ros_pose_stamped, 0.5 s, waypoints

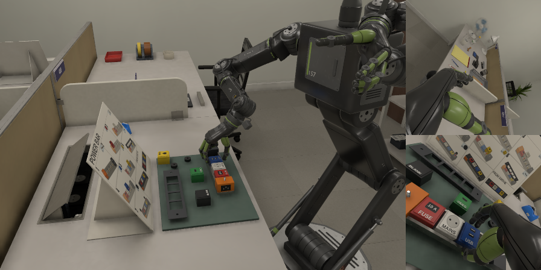R 414 -152 58, 2 0 -100, 97 -26 2, 50, tips 15 15 124, 24 80 125, 7 80 125, -10 43 56, -22 41 51. L 421 369 557, 99 -6 -14, -1 -94 34, 96, tips 15 12 123, 21 -106 124, 4 -106 125, -13 -107 122, -28 -104 102. Base. Camera 929 849 734, -37 -81 -46, -90 43 -1
right_pose: {position: {x: 0.4144, y: -0.1525, z: 0.0584}, orientation: {x: 0.793, y: 0.609, z: 0.007, w: 0.004}}
right_gripper: {position: 0.0501}
right_thumb: {thumb_x: 0.0152, thumb_y: 0.0147, thumb_z: 0.1244}
right_index: {index_x: 0.0238, index_y: 0.0799, index_z: 0.1254}
right_middle: {middle_x: 0.0067, middle_y: 0.0796, middle_z: 0.1254}
right_ring: {ring_x: -0.0098, ring_y: 0.0429, ring_z: 0.0561}
right_little: {little_x: -0.0220, little_y: 0.0413, little_z: 0.0511}
left_pose: {position: {x: 0.4208, y: 0.3690, z: 0.5574}, orientation: {x: 0.746, y: 0.107, z: 0.644, w: 0.133}}
left_gripper: {position: 0.0960}
left_thumb: {thumb_x: 0.0150, thumb_y: 0.0120, thumb_z: 0.1231}
left_index: {index_x: 0.0211, index_y: -0.1056, index_z: 0.1242}
left_middle: {middle_x: 0.0039, middle_y: -0.1062, middle_z: 0.1253}
left_ring: {ring_x: -0.0126, ring_y: -0.1069, ring_z: 0.1215}
left_little: {little_x: -0.0281, little_y: -0.1044, little_z: 0.1022}
base: {forward: 0.0000, left: 0.0000, turn_left: 0.000}

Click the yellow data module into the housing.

right_pose: {position: {x: 0.4151, y: -0.1531, z: 0.0723}, orientation: {x: 0.793, y: 0.609, z: 0.007, w: 0.004}}
right_gripper: {position: 0.0537}
right_thumb: {thumb_x: 0.0152, thumb_y: 0.0124, thumb_z: 0.1241}
right_index: {index_x: 0.0238, index_y: 0.0809, index_z: 0.1254}
right_middle: {middle_x: 0.0067, middle_y: 0.0806, middle_z: 0.1254}
right_ring: {ring_x: -0.0097, ring_y: 0.0409, ring_z: 0.0641}
right_little: {little_x: -0.0215, little_y: 0.0394, little_z: 0.0580}
left_pose: {position: {x: 0.4211, y: 0.3690, z: 0.5573}, orientation: {x: 0.746, y: 0.107, z: 0.644, w: 0.133}}
base: {forward: -0.0001, left: -0.0002, turn_left: 0.000}
